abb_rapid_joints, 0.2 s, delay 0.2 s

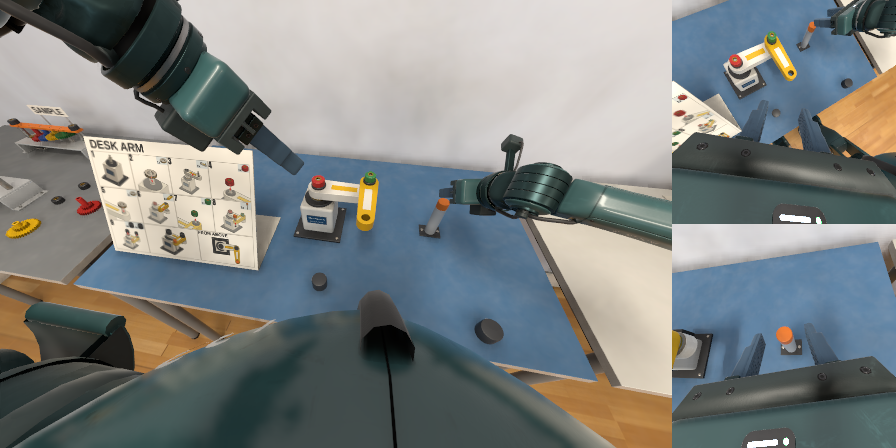R joints 82 58 -93 117 -141 57 66, 548 -208 177, 73 12 -68, 16 -99 0, 56. L joints 110 58 -68 136 -77 81 43, 338 119 379, 42 -39 -82, -67 -74 1, 43. Torso joints 367. Base. Head 9 49. Camera 106 12 531, 64 10 -76, 16 -99 0
T_ROB_R: MoveAbsJ [82.2,57.5,-93.1,116.9,-140.8,57.2,66.1], vmax, fine, tool0;
T_ROB_R: g_MoveTo 56.0;
T_ROB_L: MoveAbsJ [109.6,57.6,-67.8,136.4,-76.7,81.5,42.7], vmax, fine, tool0;
T_ROB_L: g_MoveTo 43.2;
Set_torso [367.0];
Set_base [0.0,0.0,0.0];
Set_head [9.2,49.3];

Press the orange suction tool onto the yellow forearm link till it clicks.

T_ROB_R: MoveAbsJ [80.5,55.5,-93.3,114.0,-142.4,56.0,66.5], vmax, fine, tool0;
T_ROB_L: MoveAbsJ [109.5,57.7,-67.8,136.3,-76.6,81.5,42.4], vmax, fine, tool0;
Set_base [0.0,0.1,0.0];
